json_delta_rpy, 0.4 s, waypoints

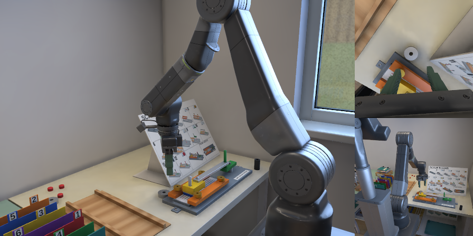R 504 -69 98, -1 -1 -100, 69 -73 0, 54. Base. Camera -115 690 508, 59 -77 -24, -80 -61 -1

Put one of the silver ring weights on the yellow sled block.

{"arm": {"position": {"x": 10.3, "y": 18.0, "z": -50.6}, "rotation": {"roll": 0.3, "pitch": -0.2, "yaw": -17.3}}, "base": {"forward": 0.1, "left": 0.1, "turn_left": 0.0}}
